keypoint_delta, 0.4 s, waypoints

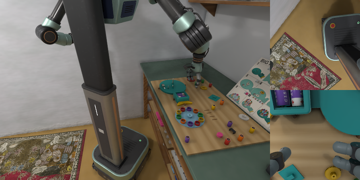R 368 503 852, 0 100 0, -16 0 99, 61, tips 0 -46 145, 12 32 133, -12 33 133. L -332 497 1133, 0 100 0, 74 0 -67, 126, tips 0 75 145, 12 -74 147, -12 -74 147. Base. Camera 608, -2 54 84, 100 4 0

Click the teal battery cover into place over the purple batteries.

R582522465463499531540500469t500517485i500490497m500490497 L500500500500500500500500500 B500500500
